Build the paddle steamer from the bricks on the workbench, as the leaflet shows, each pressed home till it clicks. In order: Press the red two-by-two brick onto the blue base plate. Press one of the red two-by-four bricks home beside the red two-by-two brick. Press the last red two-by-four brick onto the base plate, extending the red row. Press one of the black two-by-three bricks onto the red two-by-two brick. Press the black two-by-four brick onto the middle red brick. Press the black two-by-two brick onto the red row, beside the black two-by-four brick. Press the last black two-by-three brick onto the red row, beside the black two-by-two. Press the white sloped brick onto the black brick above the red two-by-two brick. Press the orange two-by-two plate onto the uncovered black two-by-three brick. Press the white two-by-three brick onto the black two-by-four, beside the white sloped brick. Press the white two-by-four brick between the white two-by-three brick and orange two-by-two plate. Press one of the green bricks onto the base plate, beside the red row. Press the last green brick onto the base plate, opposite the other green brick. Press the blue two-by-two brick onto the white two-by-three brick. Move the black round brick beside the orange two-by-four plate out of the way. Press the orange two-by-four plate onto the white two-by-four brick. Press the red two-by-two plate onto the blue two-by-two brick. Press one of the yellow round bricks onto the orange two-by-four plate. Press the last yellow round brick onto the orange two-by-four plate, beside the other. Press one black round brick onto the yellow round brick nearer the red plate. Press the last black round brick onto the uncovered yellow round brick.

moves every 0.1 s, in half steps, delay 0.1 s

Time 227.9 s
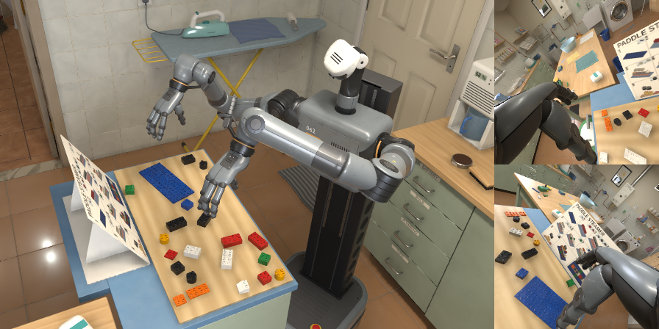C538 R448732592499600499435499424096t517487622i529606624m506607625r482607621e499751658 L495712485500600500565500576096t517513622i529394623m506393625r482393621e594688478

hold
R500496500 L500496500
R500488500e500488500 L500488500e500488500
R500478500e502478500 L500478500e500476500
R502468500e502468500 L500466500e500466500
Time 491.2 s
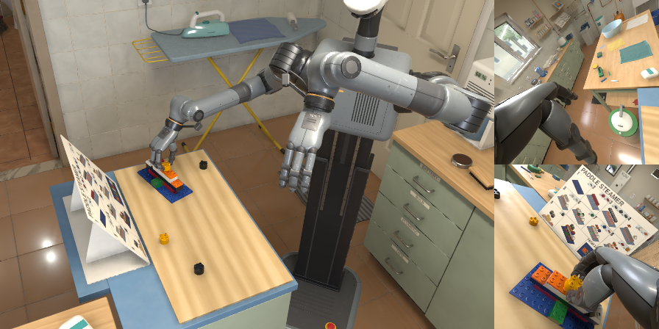C538 R441771592501600497428498431023t517526623i525566625m506563625r486543556e536715652 L538663455500600500534500594096t517513622i529394623m506393625r482393621e633638483

R498506500
R500506500
R502508500
R500514500
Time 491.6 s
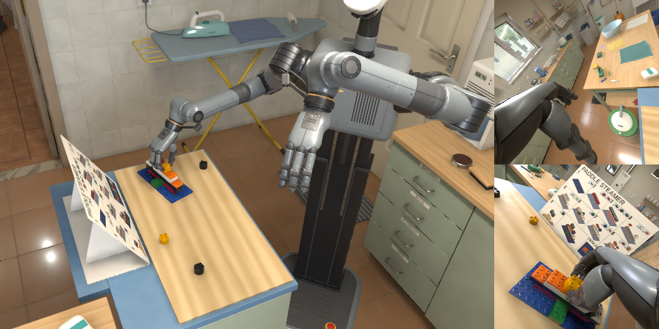C538 R441772592501600497428498430023t517526623i525566625m506563625r486543556e535715652 L538663455500600500534500594096t517513622i529394623m506393625r482393621e633638483

R500518500
R500524498
R500524500
R500524500t503532488i499484495
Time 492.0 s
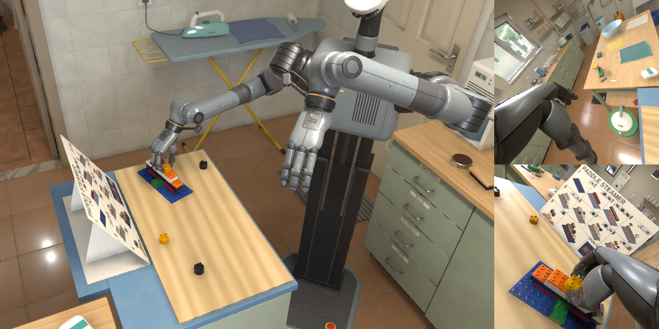C538 R441773592500600497428498430023t517525623i525566624m506562624r486543556e535715652 L538662456500600500534500594096t517513622i529394623m506393625r482393621e633638483

hold
hold
R500518500t502517496i499492498m500492497
R500512500t501500500i500500501m500499500
R500508500t500499500i500501500m500501500
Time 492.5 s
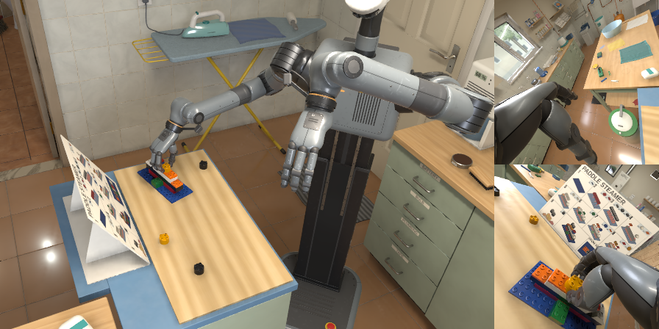C538 R441773591500600497428498431023t517525623i525566624m506563624r486543556e535716652 L539662456500600500534500594096t517513622i529394623m506393625r482393621e633638483

R500502500t500499500i500502500m500502500
R502498500t500499500i500502499m500502500
R502492500t500498500i500503500m500503500
R502486500t500493500i501508500m500512500r500498504
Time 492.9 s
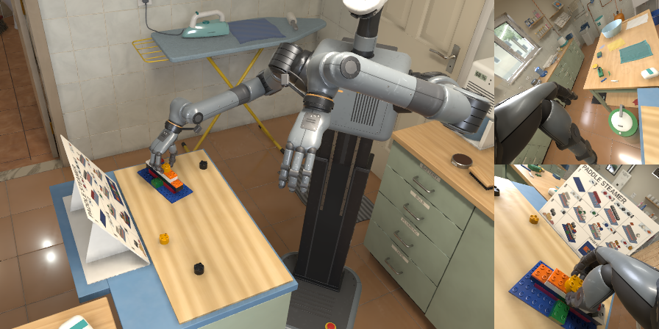C538 R441773591501600497428499430028t517522623i525568624m506565624r486543556e535715652 L538663455500600500534500594096t517513622i529394623m506393625r482393621e633638483

R500480500t500489500i501513500m500517500r500497506
R500472500t500492500i501510500m500513500r500497507
R501464494m500506500r500499506
R501472477502504500500r500500504
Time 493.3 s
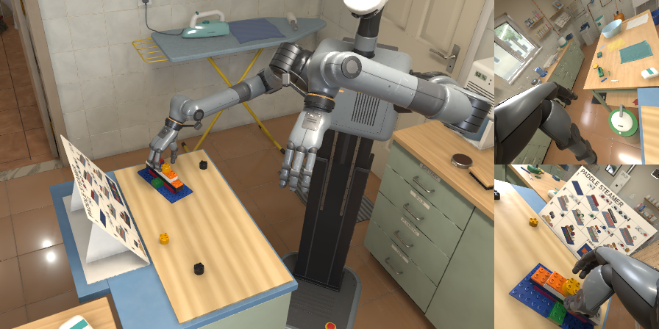C538 R441769591501600497428498430050t517513624i527579624m506580624r487540562e535714653 L538663455500600500534500594096t517513622i529394623m506393625r482393621e633638483

R505484456502508500500r500500503
R507494431500512502500
R509498410500514502500r500500501
R510500397502516500500
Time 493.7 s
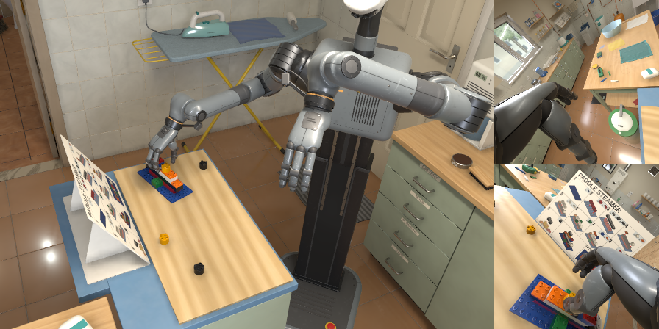C538 R442765582500600498424499434052t517512623i527581625m506581624r487540566e534718650 L538662456500600500534500594096t517513622i529394623m506393625r482393621e633638483

R511500393502518500500
R511498393500518502500
R512498395500518502500
R512502395502518500500
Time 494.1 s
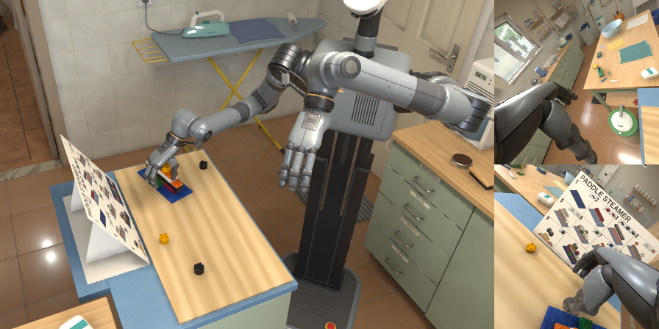C538 R444765560500600498417499445052t517512623i527581625m506581624r487540567e529728636 L538663455500600500534500594096t517513622i529394623m506393625r482393621e633638483

R512506395502518500500
R512520397500516502500
R511536403500516502500
R510550418502514500500
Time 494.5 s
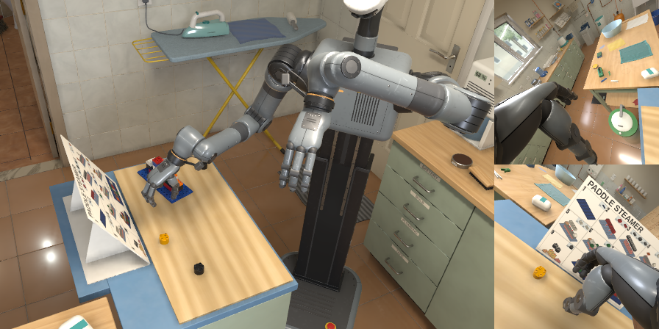C538 R446767538500600499410499457052t517512623i527581625m506581624r487540567e524736617 L538663455500600500534500594096t517513622i529394623m506393625r482393621e633638483

R508558433500510500500
R506554454500508502500
R506542470
R501528487
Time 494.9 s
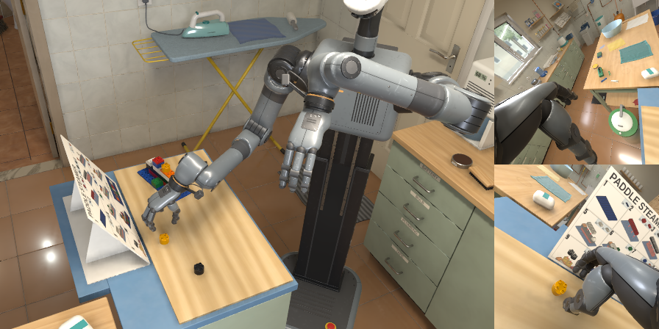C538 R448778523500600500406500465052t517512623i527581625m506581624r487540567e524740604 L538663455500600500534500594096t517513622i529394623m506393625r482393621e633638483

R502518498
hold
R500502500
hold
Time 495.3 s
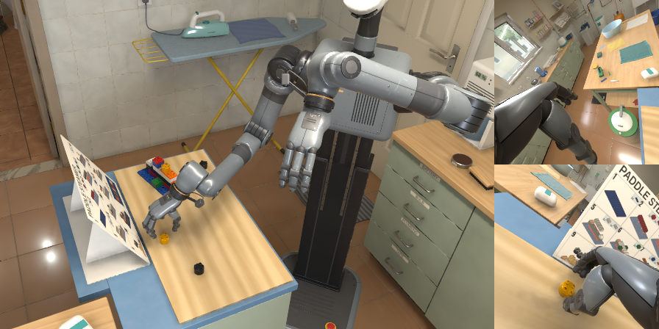C538 R448783521500600500406500465052t517512623i527581625m506581624r487540567e524740602 L538663455500600500534500594096t517513622i529394623m506393625r482393621e633638483

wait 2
R500508500500502500500t500505500i500495500m500495500
R500518500
R500530498t500505500i500495500m500495500
R498534498t500504500i500495500m500495500
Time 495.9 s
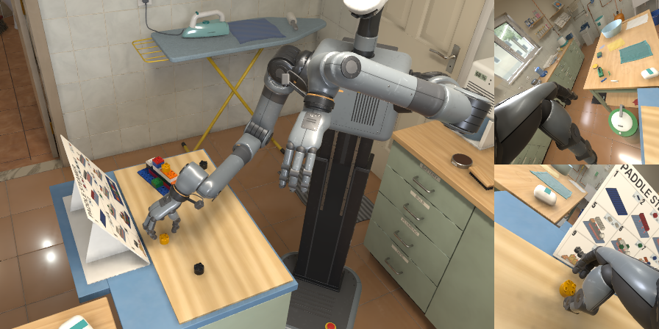C538 R448785521500600500406500466046t517515623i526577625m506578624r487540567e525740602 L538663455500600500534500594096t517513622i529394623m506393625r482393621e633638483

R500528498t500504500i500495500m500495500
R500516500t500504500i500495500m500495500
R500506500t500504500i500495500m500495500
Rt500504500i500495500m500495500
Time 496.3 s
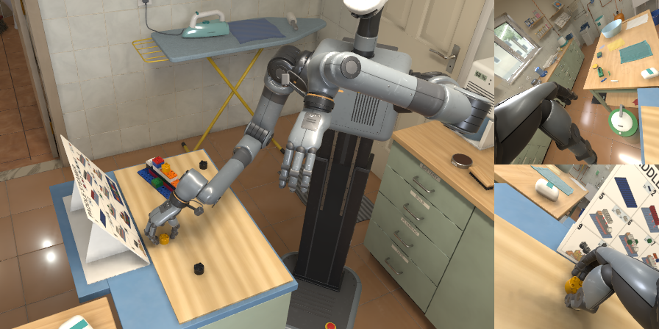C538 R448790520500600500406500466036t517520623i526571625m506572624r487540567e525740601 L538663455500600500534500594096t517513622i529394623m506393625r482393621e633638483

R500500500t500504500i500495500m500495500
Rt500504500i500495500m500495500
Rt500499500i500499500m500495500
Rt500506499i500497499m500498499
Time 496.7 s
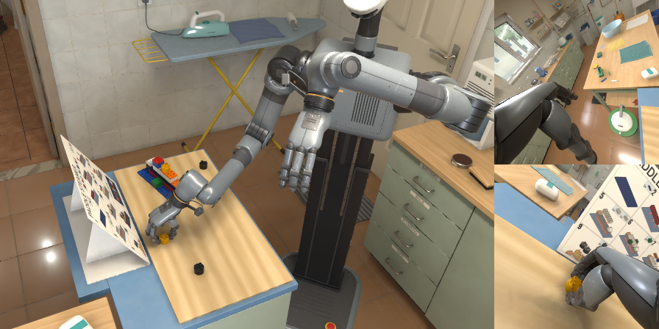C538 R448791520499600500406500466027t517522624i525566625m506565625r487540567e525740601 L538663455500600500534500594096t517513622i529394623m506393625r482393621e633638483

Rt502519495i499492497m500493496r500500498
Rt503531490i499487496m500488495r500500497
Rt503532489i499485495m500486494
Ri499484495m500485494r500500497
Rr500500497
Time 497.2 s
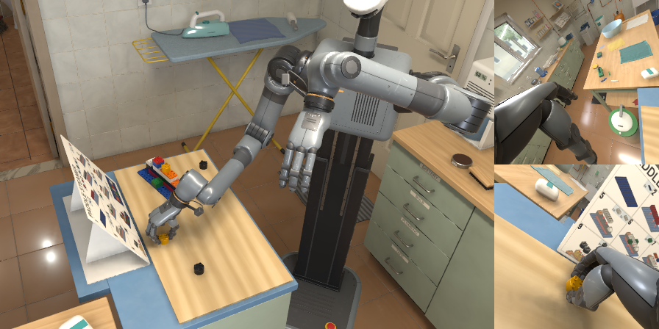C538 R448791520500600500406500466023t516526623i525565624m506566624r487540564e525740601 L538663455500600500534500594096t517513622i529394623m506393625r482393621e633638483

Rt504530489
Rr500500497
hold
hold
R500492500r500501498
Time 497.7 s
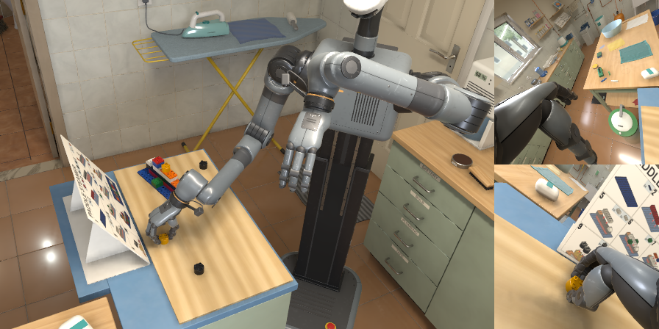C538 R448791520500600500406500466023t516526623i525565624m506565624r487540560e525740601 L538663455500600500534500594096t517513622i529394623m506393625r482393621e633638483

R500484502
R500470510
R500456520500496500500r500501498
R501440541500492500500
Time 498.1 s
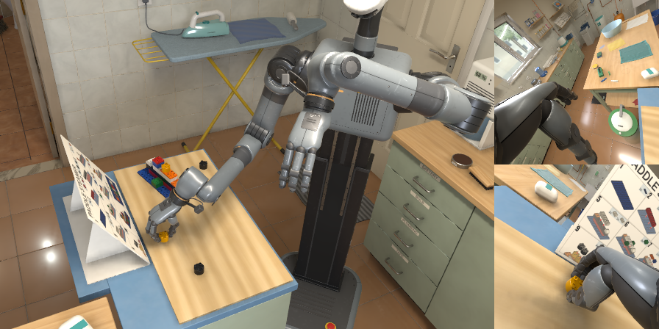C538 R448787521499600500406499466023t516526623i525565624m506566624r487541558e525740602 L538663455500600500534500594096t517513622i529394623m506393625r482393621e633638483

R499432560500490500500
R499434580500488498500
R500442592500486498500
R499460597500484500500e511470588
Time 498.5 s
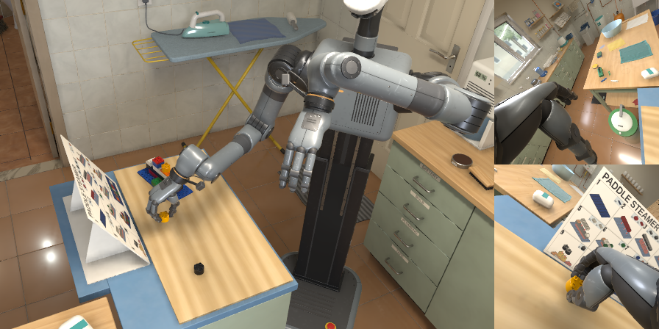C538 R448774533499600500409499459023t516526623i525565624m506565624r487542556e526738613 L538663455500600500534500594096t517513622i529394623m506393625r482393621e633638483

R499474597500484500500e516464589
R499488598500484500500
R499496598502484500500
R499500597502486498500
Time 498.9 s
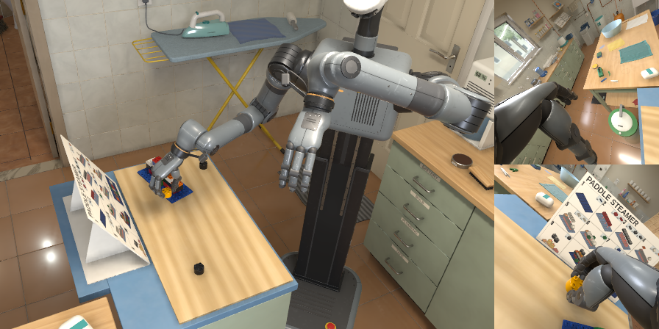C538 R448767554499600499414499449023t516526623i525565624m506566624r487542556e530731632 L538663455500600500534500594096t517513622i529394623m506393625r482393621e633638483

R500502592500486498500
R500502584500486500500
R500500574500488500500
R499500560500492500500
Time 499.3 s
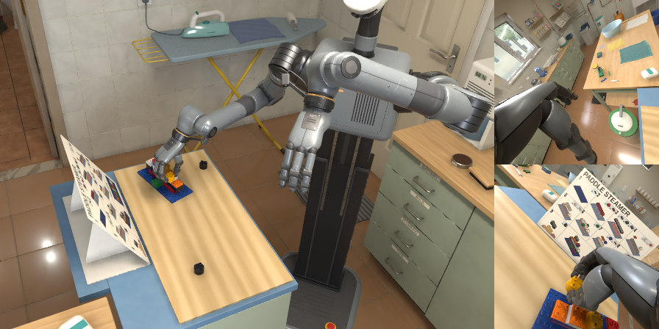C538 R448767574499600500420499440023t516526623i525565624m506566624r487542556e536721646 L538663455500600500534500594096t517513622i529394623m506393625r482393621e633638483

R499500543500494500500t505530489r500501500
R500504527
R499506515500498498500
R499510506
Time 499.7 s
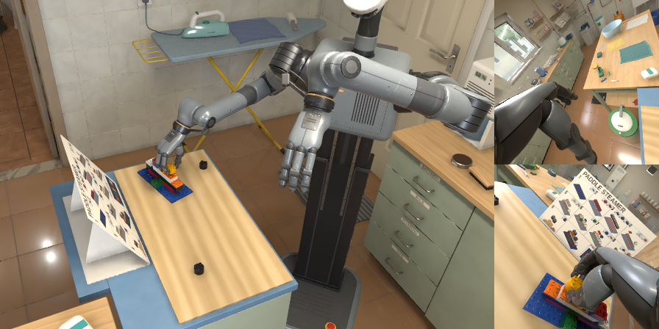C538 R447767583499600500424499436023t517526623i525565624m506565624r486543556e538715652 L538663456500600500534500594096t517513622i529394623m506393625r482393621e633638483

R500510500
hold
hold
hold
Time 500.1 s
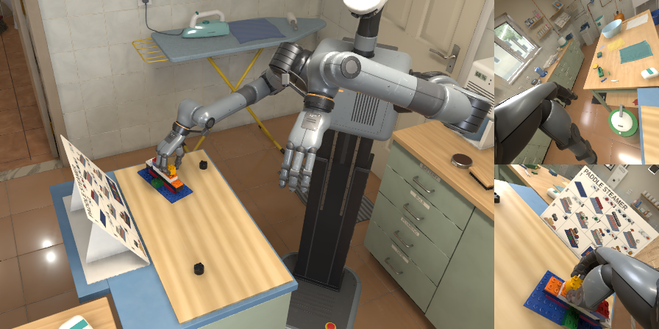C538 R447769584500600500424500435023t517526623i525565624m506565624r486543556e538715652 L538663455500600500534500594096t517513622i529394623m506393625r482393621e633638483

hold
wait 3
R501504504498496500500
R499506506498494500500
R497506507498496500500
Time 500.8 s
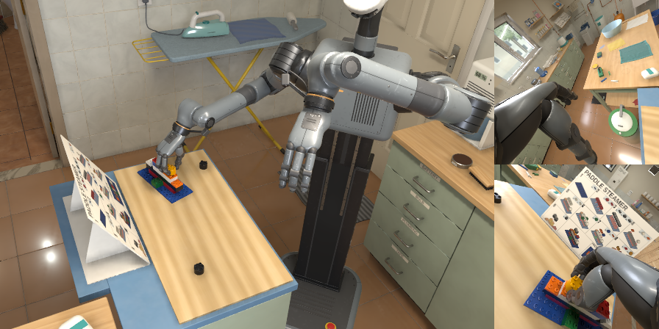C538 R447769584500600499425499434023t517526623i525565624m506565624r486543556e538715652 L538663455500600500534500594096t517513622i529394623m506393625r482393621e633638483

R499504504498496500500
R500504502
R500504500
R500504500
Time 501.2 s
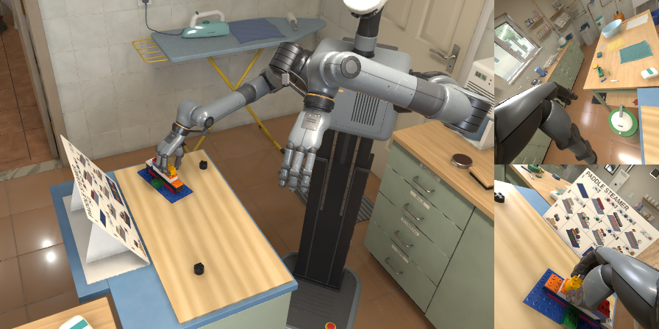C538 R447771585500600498426498432023t517526623i525565624m506565624r486543556e538714653 L538663455500600500534500594096t517513622i529394623m506393625r482393621e633638483

R498504500
R500506500
R500508500
R500512500
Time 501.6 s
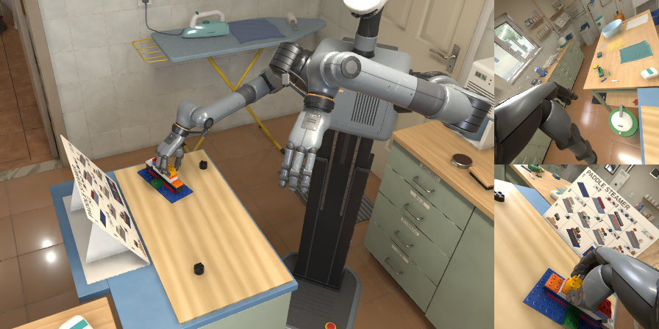C538 R447772585500600498426498432023t517526623i525565624m506565624r486543556e538714653 L538663455500600500534500594096t517513622i529394623m506393625r482393621e633638483

R500518500
R500522500
R500524500
R500524500
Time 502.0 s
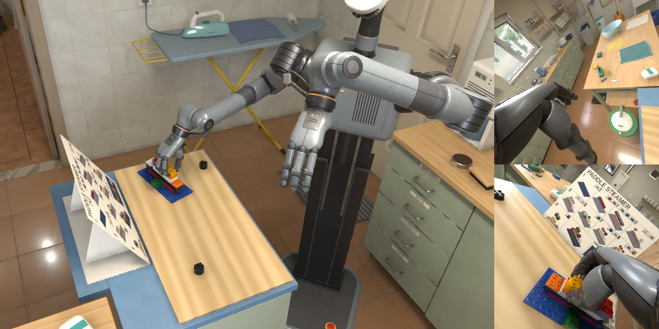C538 R447773585499600498427498432023t517526623i525565624m506565624r486543556e538715653 L539662456500600500534500594096t517513622i529394623m506393625r482393621e633638483

hold
hold
hold
R500516502t501516496i499492498m500493498
R500512502t500501500i500500501m500500501
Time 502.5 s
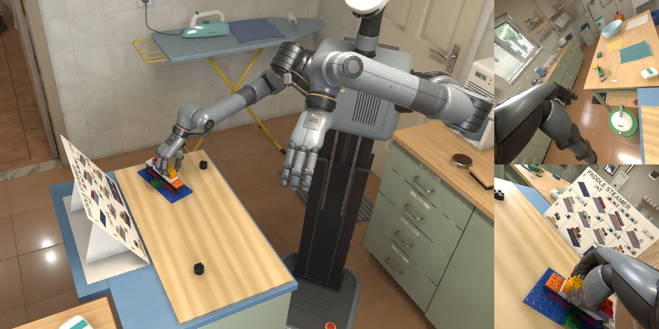C538 R447773585498600498427497432023t517526623i525565624m506565624r486543556e538715652 L539662456500600500534500594096t517513622i529394623m506393625r482393621e633638483

R500506502t500499500i500501500m500501500
R500502502t500499500i500502500m500502500
R500496502t500498499i500502499m500502499
R500492500t500498500i500502500m500502500
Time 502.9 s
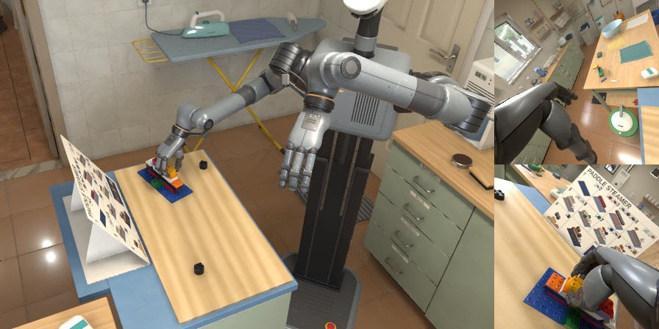C538 R447773585500600498426499432028t517523623i525567625m506567624r486543556e538714653 L538663455500600500534500594096t517513622i529394623m506393625r482393621e633638483

R500486500t500492500i501509500m500509500r500499504
R502480500t500489500i501513500m500513500r500499505
R502476498t500491500i501511500m500511500r500499505
R504474491r500499505
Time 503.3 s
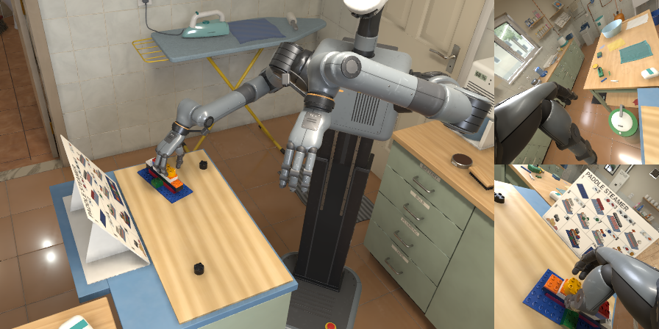C538 R447770585500600498426498432047t517515623i526578625m506578624r487542560e538714653 L538662455500600500534500594096t517513622i529394623m506393625r482393621e633638483

R508482474500502500500r500499505
R516494451500504500500r500499504
R524498425500506500500
R531498407502506500500
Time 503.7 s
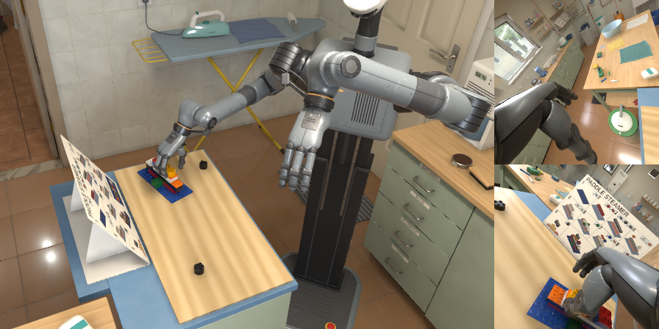C538 R449767578500600498425498434053t517512623i527581625m506581624r487540566e537715652 L538662456500600500534500594096t517513622i529394623m506393625r482393621e633638483

R535498398502506500500r500500501
R534500396500506500500
R534500394500506500500
R534498394500506500500
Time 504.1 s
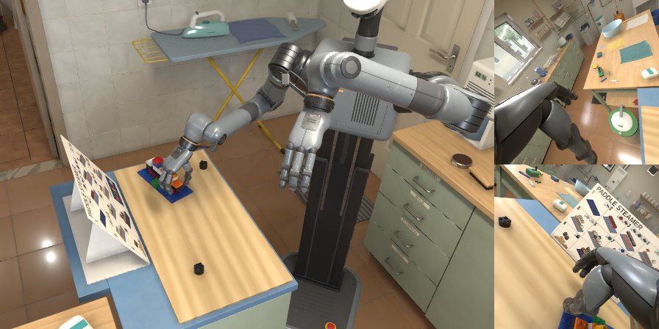C538 R457767556500600499422499437053t517512623i527581625m506581624r487540567e535726641 L538663455500600500534500594096t517513622i529394623m506393625r482393621e633638483

R534498396500508502500
R536500396500508500500
R536500396500506500500
R536498396500506500500
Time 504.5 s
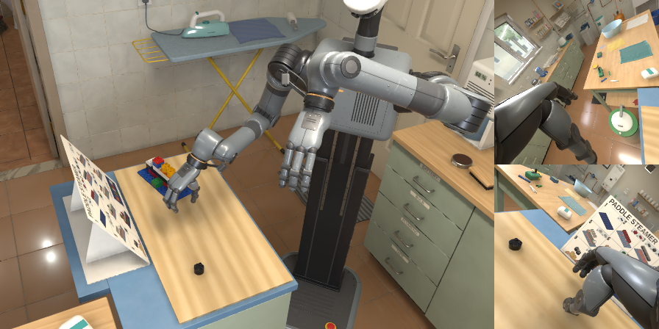C538 R464767533500600499419499442053t517512623i527581625m506581624r487540567e532735624 L538663455500600500534500594096t517513622i529394623m506393625r482393621e633638483

R536498396500506500500
R534500396500506500500
R535510398500506500500e480508420
R534522402500506500500e468500431
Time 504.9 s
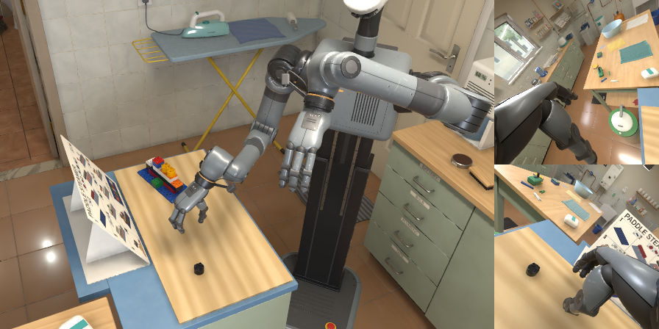C538 R472767510500600499416500446053t517512623i527581625m506581624r487540567e529740606 L538663455500600500534500594096t517513622i529394623m506393625r482393621e633638483

R528540416500506502500e477498442
R522554432500504500500
R518554451
R513544468498502500500e494498481
